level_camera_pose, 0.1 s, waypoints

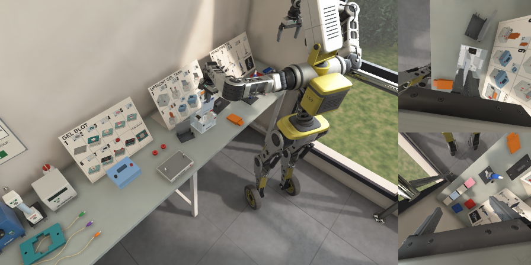R 532 727 1399, 0 100 0, -94 0 -34, 110. L 44 928 1063, -8 99 -6, -66 -1 75, 7. Base. Camera 1163, 0 75 66, 100 0 0
R633682600500600500406500466110 L511732516492599494434499575007 B500500500

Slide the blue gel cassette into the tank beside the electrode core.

L511736516492600494435499576000
